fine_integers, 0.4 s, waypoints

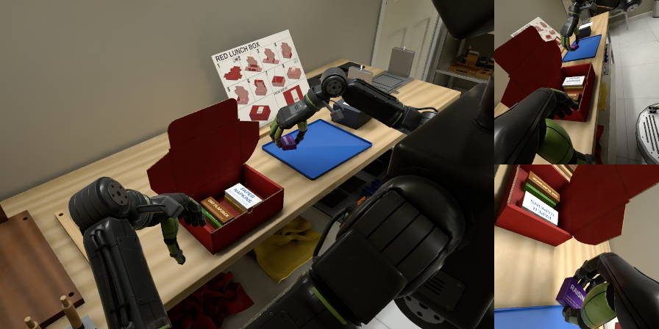R 541 -172 906, 22 -13 -97, 54 84 1, 37, tips 15 20 124, 21 72 126, 4 72 126, -12 68 121, -27 68 110. L 378 291 961, -18 -20 -96, -51 85 -8, 75, tips 15 -1 124, 21 -92 125, 4 -91 125, -12 -92 122, -27 -93 108. Base. Camera -67 532 1482, 61 -54 -58, -68 -74 -3
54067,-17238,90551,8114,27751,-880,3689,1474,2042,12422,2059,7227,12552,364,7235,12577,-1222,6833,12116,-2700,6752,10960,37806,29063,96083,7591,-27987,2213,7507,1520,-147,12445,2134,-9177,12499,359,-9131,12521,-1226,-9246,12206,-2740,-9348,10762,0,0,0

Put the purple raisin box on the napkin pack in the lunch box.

48841,-9637,92377,4959,28512,-492,2208,1574,3867,12040,2019,6244,12360,393,6553,12378,-1197,6762,12107,-2701,6735,10958,37835,29046,96077,7593,-27988,2199,7456,1516,-226,12401,2130,-9182,12496,363,-9142,12519,-1309,-9241,12192,-2736,-9323,10852,3,17,-3
